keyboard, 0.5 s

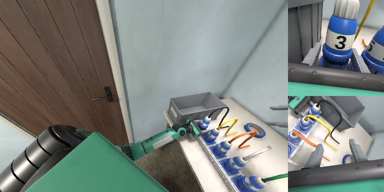R 546 329 253, -10 77 63, 46 -53 71, 60. L 427 606 379, 97 10 23, 23 0 -97, 66. Base. Camera 1491, 0 65 76, 100 0 0

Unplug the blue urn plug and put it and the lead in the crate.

L> s1 x12
